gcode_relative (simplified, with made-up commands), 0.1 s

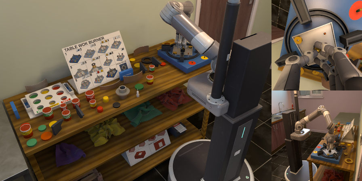R 583 -154 101, 0 1 -100, -43 90 1, 5, tips 0 -8 171, 30 1 174, 0 20 179, -30 1 173. Base. Camera -756 1002 1010, 70 -39 -60, -51 -86 -4

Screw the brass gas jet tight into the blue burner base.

G91 G1 X2.2 Y0.3 Z2.7 A-0.1 B-0.3 C0.1 S0.0
M100 (thumb) 0.0 -0.7 1.0
